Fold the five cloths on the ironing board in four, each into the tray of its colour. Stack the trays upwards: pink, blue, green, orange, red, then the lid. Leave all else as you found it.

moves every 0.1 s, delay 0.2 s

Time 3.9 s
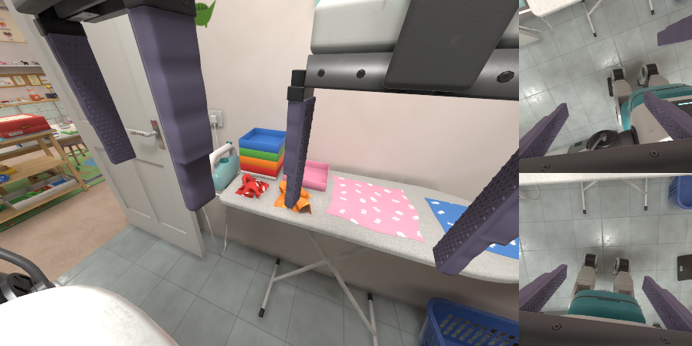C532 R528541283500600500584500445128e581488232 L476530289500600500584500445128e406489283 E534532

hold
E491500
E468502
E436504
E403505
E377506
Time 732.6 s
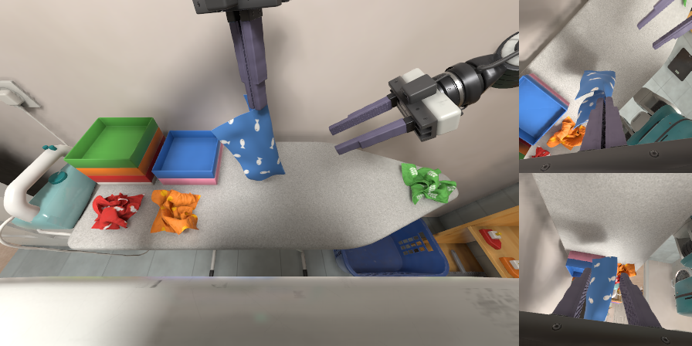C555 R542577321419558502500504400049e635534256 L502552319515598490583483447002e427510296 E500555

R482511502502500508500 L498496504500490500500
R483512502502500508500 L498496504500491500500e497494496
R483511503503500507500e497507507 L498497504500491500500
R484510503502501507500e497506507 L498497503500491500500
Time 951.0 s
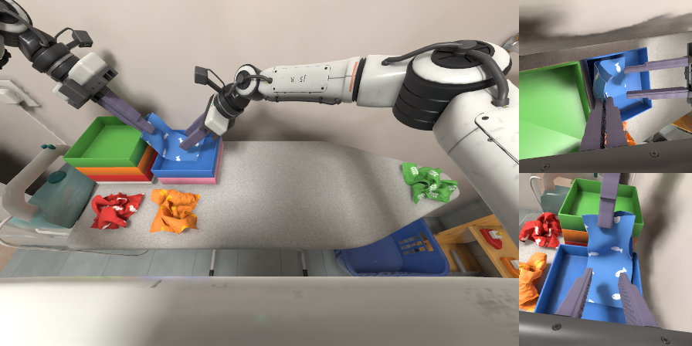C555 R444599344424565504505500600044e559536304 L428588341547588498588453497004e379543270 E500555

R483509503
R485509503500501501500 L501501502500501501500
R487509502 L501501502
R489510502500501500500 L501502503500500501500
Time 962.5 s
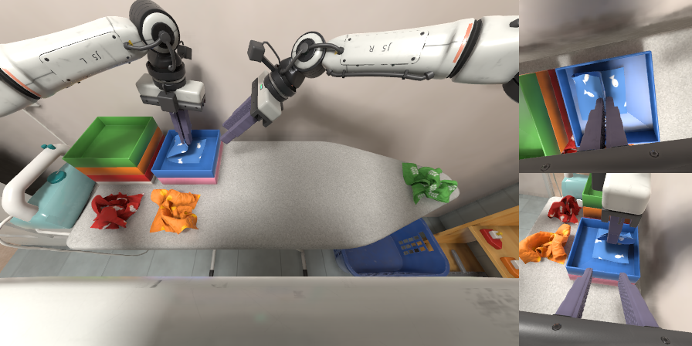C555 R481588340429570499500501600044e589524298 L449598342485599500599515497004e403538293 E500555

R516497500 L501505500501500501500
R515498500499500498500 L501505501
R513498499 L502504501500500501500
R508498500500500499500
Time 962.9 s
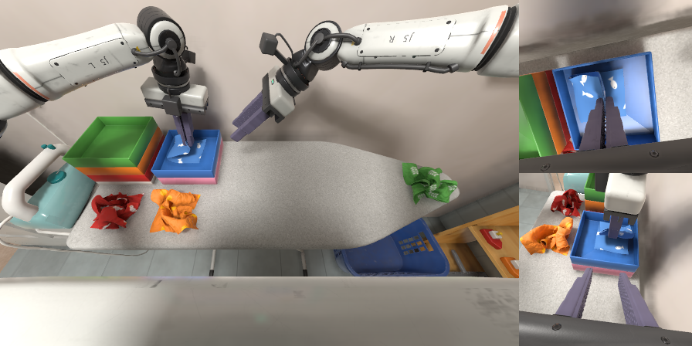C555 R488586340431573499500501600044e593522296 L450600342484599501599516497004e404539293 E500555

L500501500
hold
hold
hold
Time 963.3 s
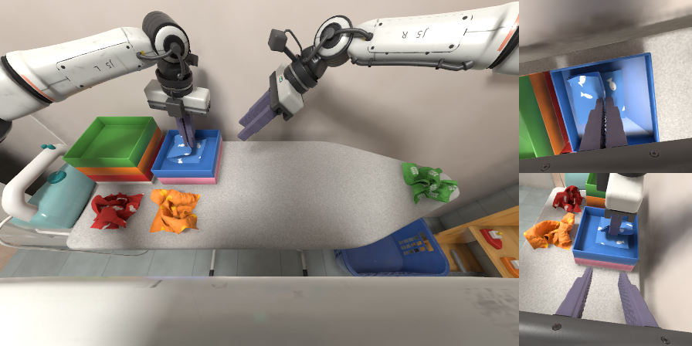C555 R491585340432574499500501600044e595521296 L450601343483599501598517497004e404539294 E500555

hold
hold
hold
L501503499500500501500
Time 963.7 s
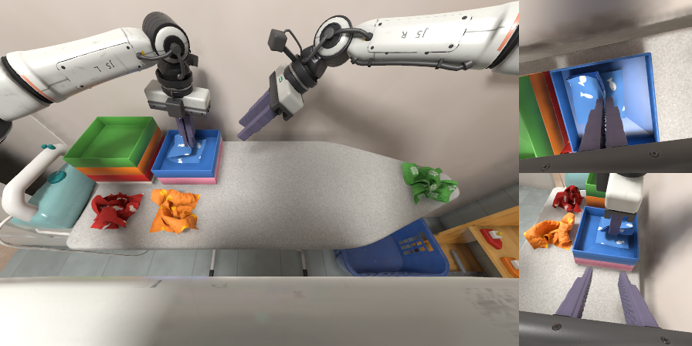C555 R491585340432574499500501600044e595521296 L450601343483599501598517497004e404539294 E500555

L503506498
L504508498500501501500
L503508499500501501500
L503508499500500501500
L503507499
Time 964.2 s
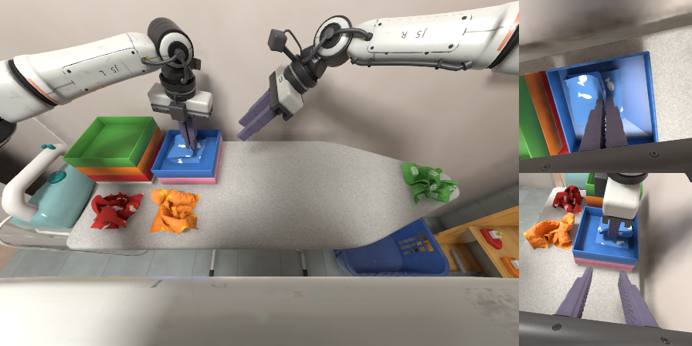C555 R491586340432574499500501600044e594521296 L451604342481598501598519496004e405541294 E500555

L502505499
L500502500
hold
hold
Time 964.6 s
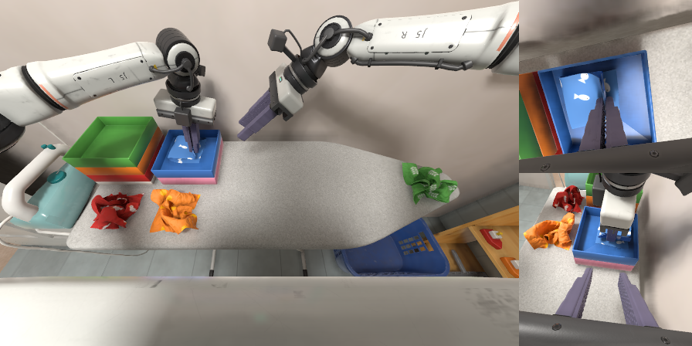C555 R491586340432574499500501600044e594521296 L452606341481598501598519497004e406542294 E500555

L502499500500500499510
L504499500499500497519
L506500501499500496500
L506500501500500496522
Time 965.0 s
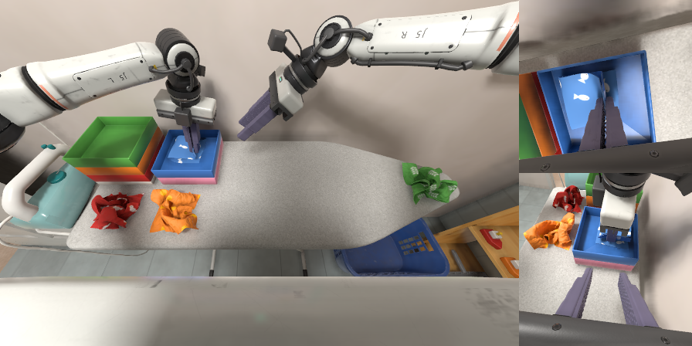C555 R491585340432574499500501600044e594521296 L453606342484599500599516497016e406542294 E500555

L507500500500500496500
L506501499500500495500
L506502500500500494500
L506502500500500494500
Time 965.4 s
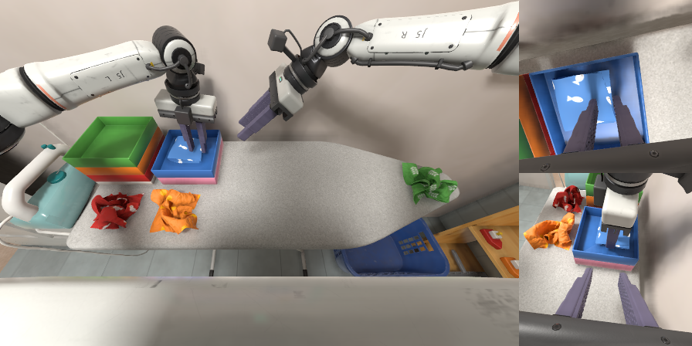C555 R491585340432574499500501600044e594521296 L456606342489599500599511497027e405543294 E500555

L505502500500500494500
L504503500500500494500
L502502500500500496500
hold
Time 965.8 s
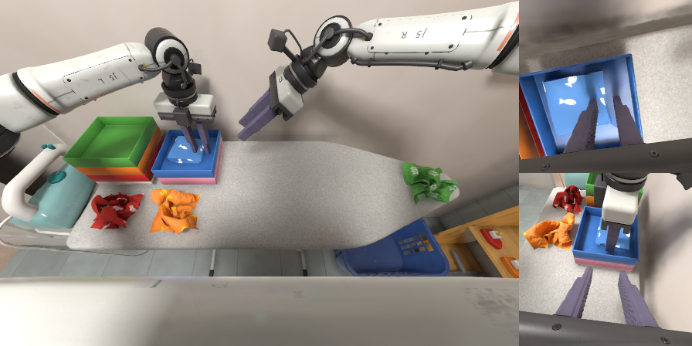C555 R491585340432574499500501600044e594522296 L458607342499600500600501497027e402544292 E500555

hold
L499496500499498500503
L498492500499496500500
L497490500500495500500
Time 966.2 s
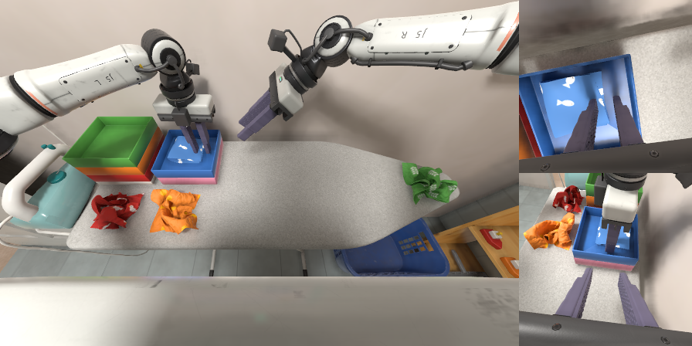C555 R491586340432574499500501600044e594522296 L458606342500600500600500499027e402544292 E500555

L497491500500493500505
L496493500500490500500
L495494501500487500500
L495495501500485500500
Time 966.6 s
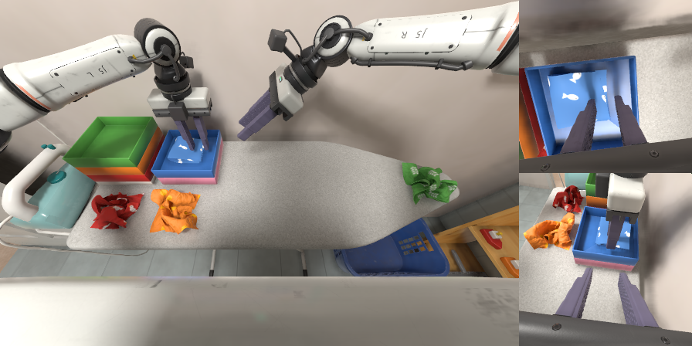C555 R491585340432574499500501600044e594522296 L456603342500600500599500511032e401543292 E500555

L494495501500484500504
L493495501500483500500
L493495501500483500500
L492496500500483500500
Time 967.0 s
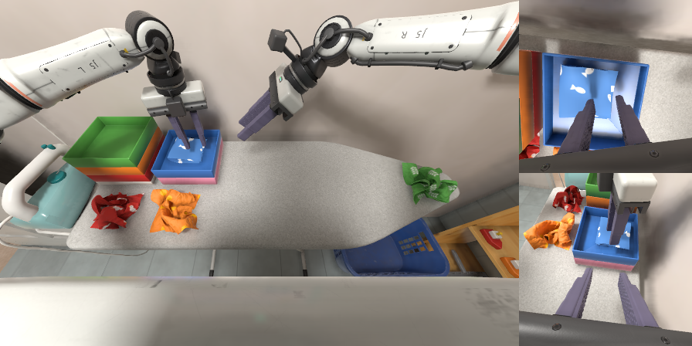C555 R491585340432574499500501600044e594522296 L454601342500600500595500532036e400542291 E500555

L492497500500482501505
L492498501500482501500
L492499501500482500500e495495497
L492499501500482500500e495496496
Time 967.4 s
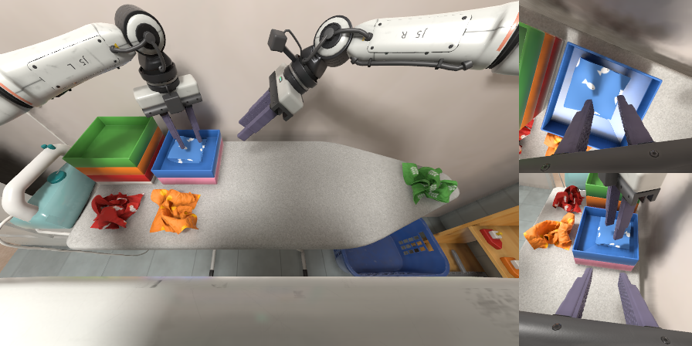C555 R491585340432574499500501600044e594522296 L451599342499600500582501557041e398541290 E500555

L493499501500482500500
L493501501500482500500
L493502500500482500504
L493501500500482500500
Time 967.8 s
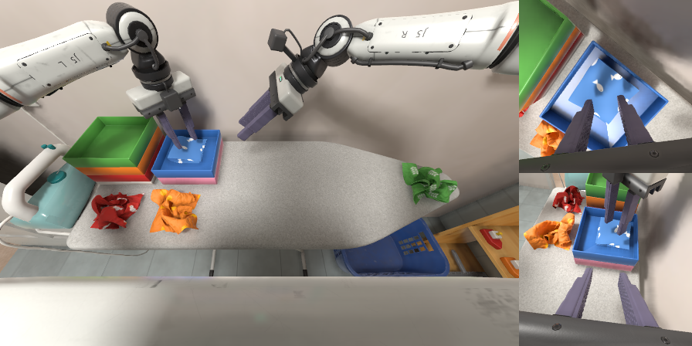C555 R491585340432574499500501600044e594521296 L447599343500600500561500579041e396541288 E500555

L493501501500482500506
L493501501500482500500
L493502501500482500500
L493502501500483500500
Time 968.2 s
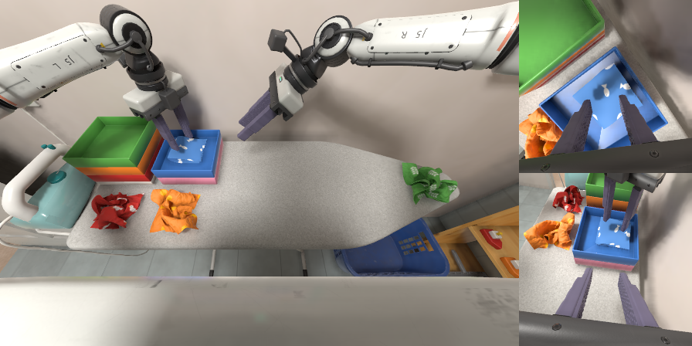C555 R491586340432574499500501600044e594522296 L444600343500600500537500593047e395541287 E500555

L493502501500483500500
L493504500500485500500
L492506500500487500500
L493509501500488500500
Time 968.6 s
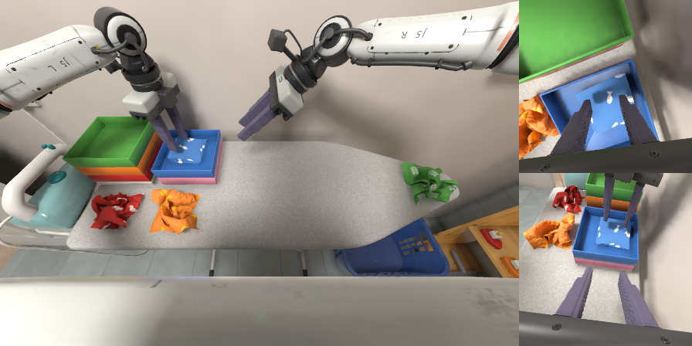C555 R491585340432574499500501600044e594522296 L441601343500600499513501599047e393542286 E500555

L493510501500490500500
L494510500500494500500
L494509500
L495508500
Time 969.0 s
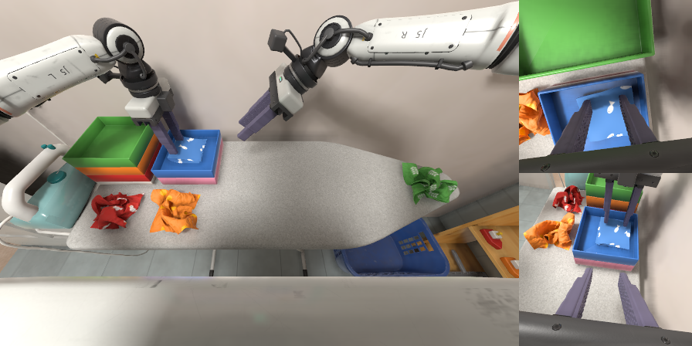C555 R491585340432574499500501600044e594522296 L438605344500600499501501600047e392543285 E500555

L496507500
L498505500
hold
hold
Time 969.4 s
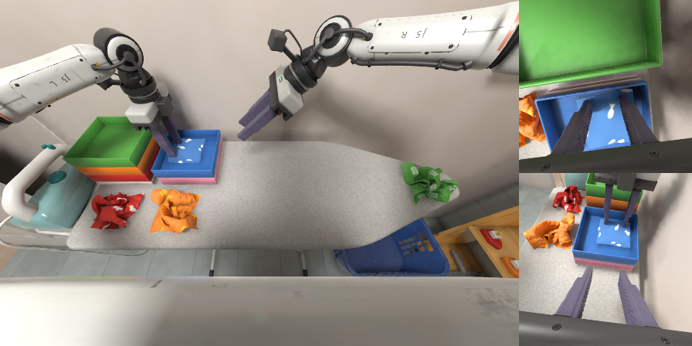C555 R491585340432574499500501600044e594522296 L436608344500600500501500600047e391545284 E500555

hold
L499503500
hold
L499504499
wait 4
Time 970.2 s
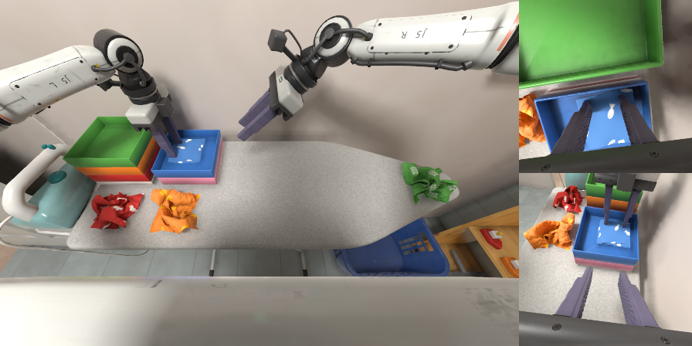C555 R491585340432574499500501600044e594522296 L436608344501600500501500600047e391545284 E500555

R511500499500500499500 L499496500
R523500498500500498500 L499488500
R529499497501500498500 L501483499500500501500
R530498495501500498500 L502482499500500501497
R531498495500500498500 L501483499
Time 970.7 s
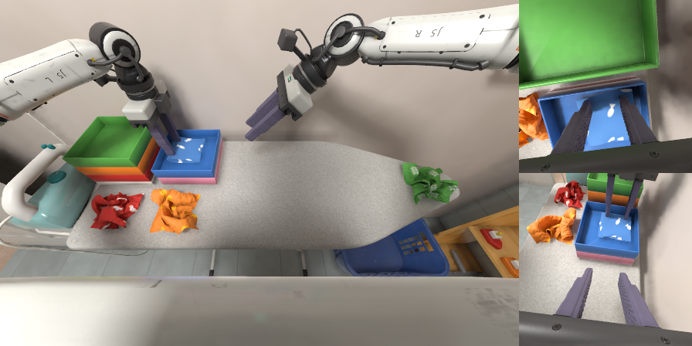C555 R499585339434575500500500600044e600521293 L436604343500600500501500600047e391543284 E500555

R533499496500499497500 L500484499500499500500
R535499495502497495500 L499484498
R536499494503495493500 L499483497
R537499494503493492500 L499483495
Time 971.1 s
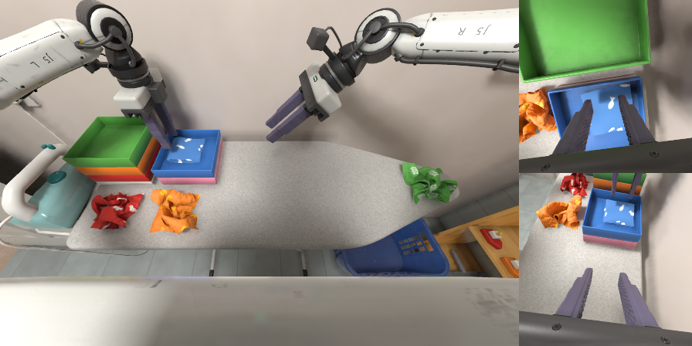C555 R513585337437578500498499600044e609520286 L436596343499600500500500600044e391540284 E500555

R539498495504493492500 L498483494500500500497
R540498494504493492500 L497483493
R540498493504493492500 L497484491
R540499493504493491500 L497486491
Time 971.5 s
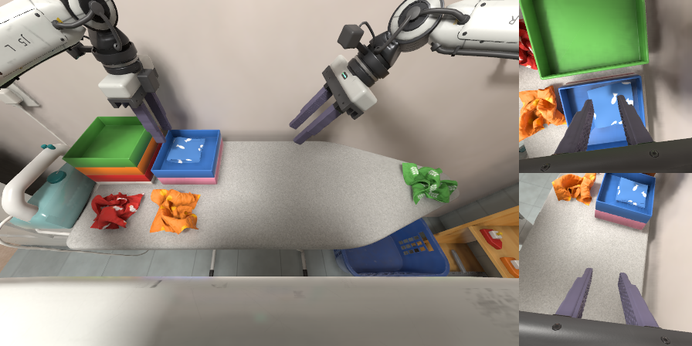C555 R530584335447585499488493599044e616518280 L436589340500600500500500600041e390537283 E500555

R541500493504493491500 L496489491499500500496
R541501492504492492500 L494493490
R542501492503492492503 L492495490
R542501491503491492500e512500484 L489496489
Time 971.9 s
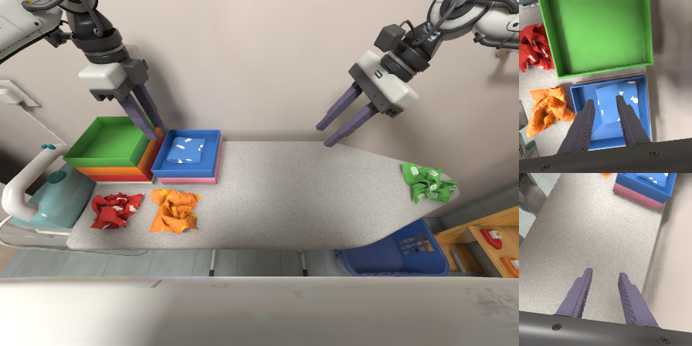C555 R550584331459591499474489596044e622518272 L433584336500600499500501600037e388536281 E500555

R541501491503491493504e512500483 L485497489500500500497
R541502491502491493500e511502484 L482498488
R541502491502491493500e511504483 L479498488
R541503491503492492500 L477498488
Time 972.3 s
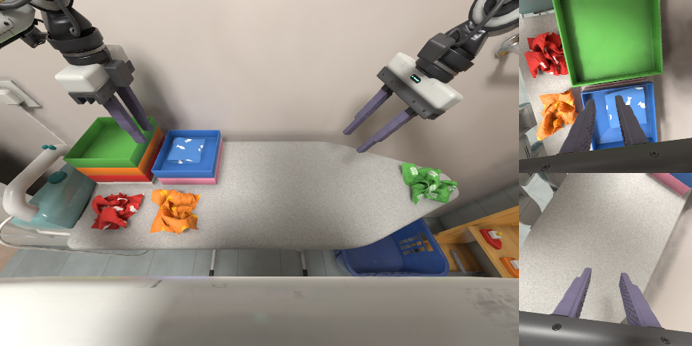C555 R566585328467595499462488592048e628519265 L428583331500600500500500600034e383536275 E500555

R540503491503492492500 L477498488500500500497
R539503491502492493500 L478499489
R538502492502492494500 L479500490
R536503492502494495500 L480500490
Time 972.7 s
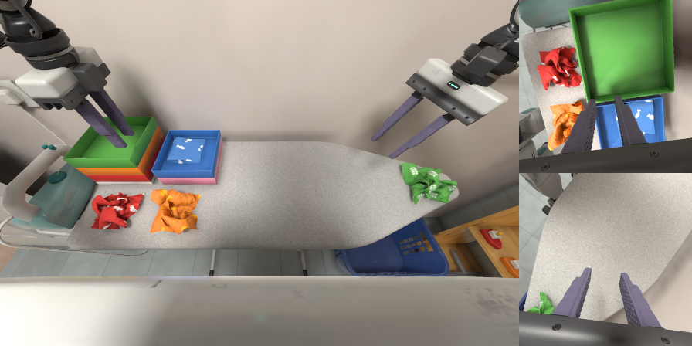C555 R584586324478597499449489586048e633522257 L418582326500600500500500600031e377536267 E500555

R534504492501496496500 L482500491
R533506493 L483502492
R532508494 L484503493500500501497
R530511493 L485504494500500501497
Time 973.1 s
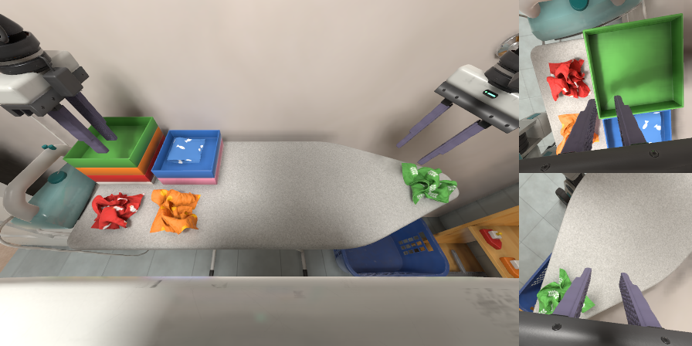C555 R599587321483598500443490582048e637526250 L409582322500600500500500600031e373537260 E500555

R528511494 L485504494
R526511494 L486505494499500500497
R523510495 L488504495500500500497
R514506497 L492503497500500500500
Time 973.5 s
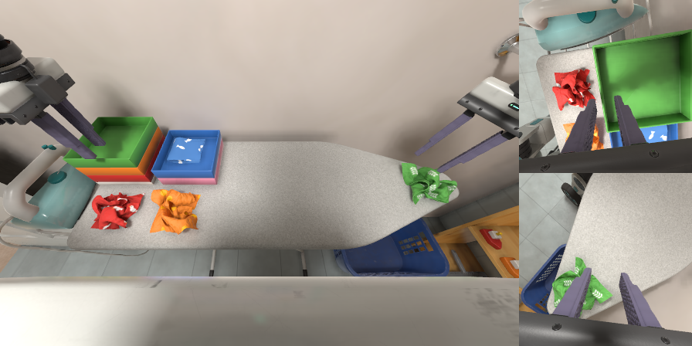C555 R612592318483598500443490582048e639531244 L403584319499600499500501600028e371538255 E500555

hold
hold
hold
hold
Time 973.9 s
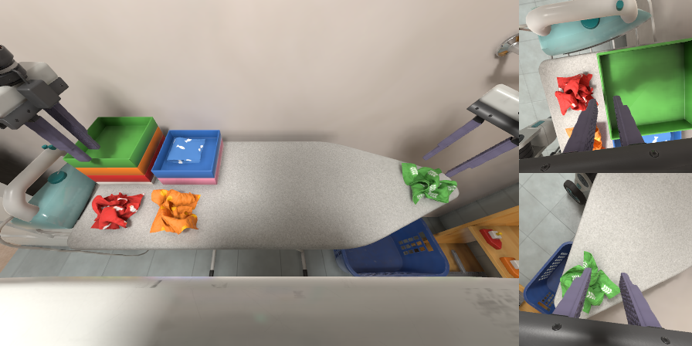C555 R616594317483599500443490582048e639532243 L401585318499600499500501600028e370538254 E500555

hold
L500506500
L500513500500500500497
L500516500
L500516500501500499500
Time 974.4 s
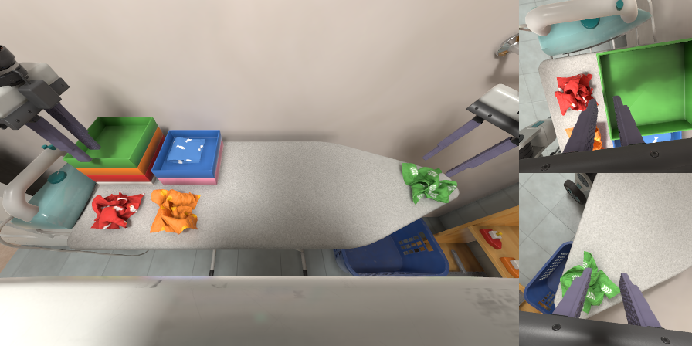C555 R616594317483599500443490582048e639532243 L401587318499600499500501600028e370538253 E500555

L501516499
L501514499
L501509500
hold
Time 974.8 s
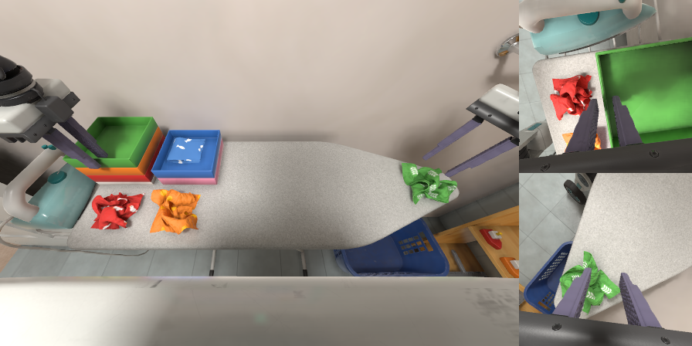C555 R616594317483599500443490582048e639532243 L401594318500600500500500600025e370540252 E500555

hold
hold
L499500500500499500475
hold
L500500500500500500500
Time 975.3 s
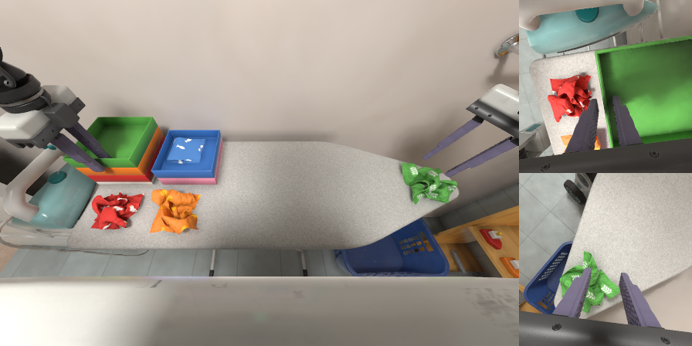C555 R615594317483599500443490582048e639532243 L401595318500600500499500600025e369540251 E500555

hold
hold
hold
hold
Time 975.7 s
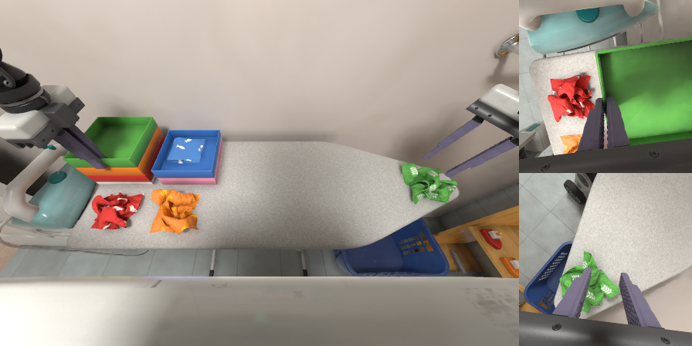C555 R616594317483599500443490582048e639532243 L401595318500600500499500600004e369540251 E500555

hold
L500493500
L501486501
L504484501
L509486500
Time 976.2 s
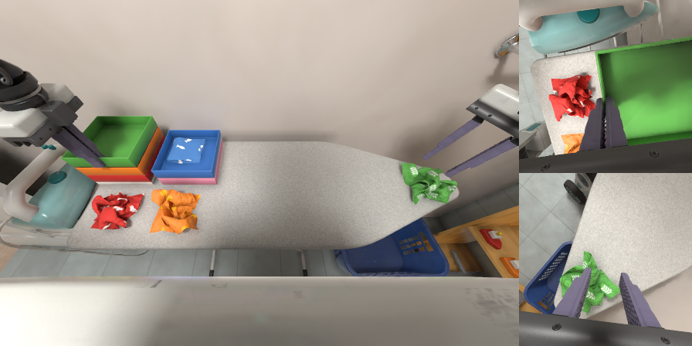C555 R616594317483599500443490582048e639532243 L401592318500600500500500600004e370540252 E500555

L514491500
Re500500500 L517495501e503495507
L519498500
L521499500
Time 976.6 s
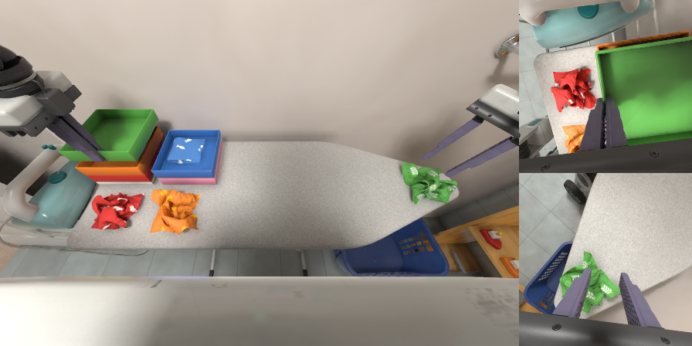C555 R616594317483599500443490582048e639532243 L408588319500600500500500600004e371538255 E500555

L522501500
L522500501
L523500500
L524500500
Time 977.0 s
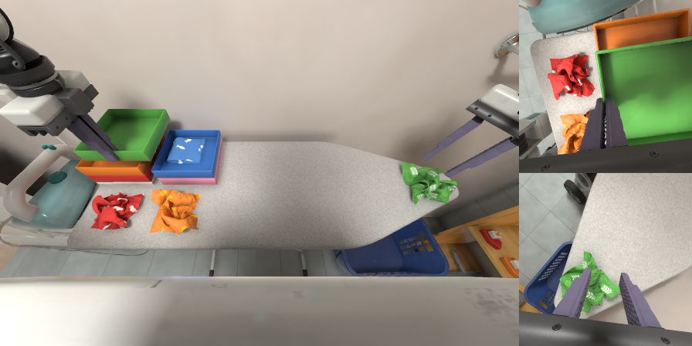C555 R616594317483599500443490582048e639532243 L416588319500600500500500600004e373538260 E500555

L524500500
L524500500
L524500500
L524500501
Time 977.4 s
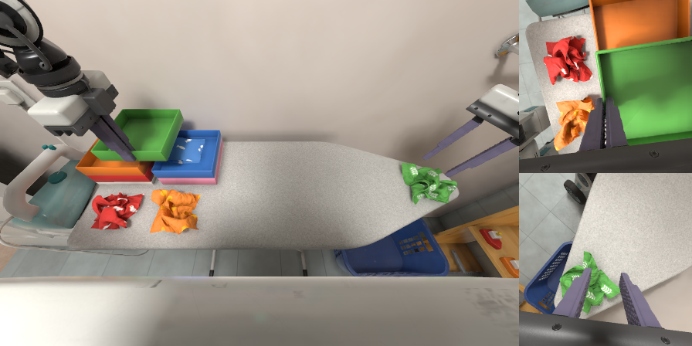C555 R616594317483599500443490582048e639532243 L427588319500600500499500600004e376538266 E500555

L523500501
L523501500501500499500
L523502500
L523503500
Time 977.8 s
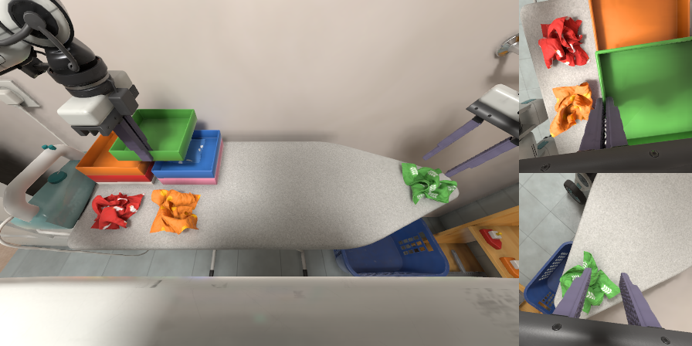C555 R616594317483599500443490582048e639532243 L438589319500600500500500600004e380538272 E500555

L522504500
L519506500e510499511
L514508500e509499509
L510509500e506502506
